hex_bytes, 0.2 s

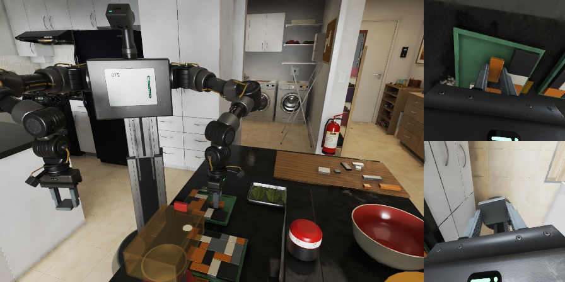R -493 483 666, 0 100 0, -100 0 5, 51. L 20 554 765, -1 100 0, -30 0 -95, 25. Base. Camera 1496, 0 36 93, 100 0 0

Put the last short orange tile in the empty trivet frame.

8008008008008008009317FE801851800800800CF0800800800
